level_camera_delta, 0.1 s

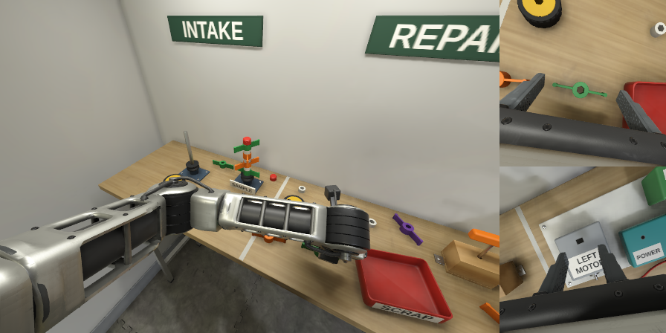R 706 400 124, 18 95 24, 79 0 -61, 46. L 180 438 271, 18 88 44, 93 0 -37, 110. Base. Camera 1339, 0 61 80, 100 0 0

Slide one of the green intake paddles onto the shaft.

R500500499500500500500 B500500500
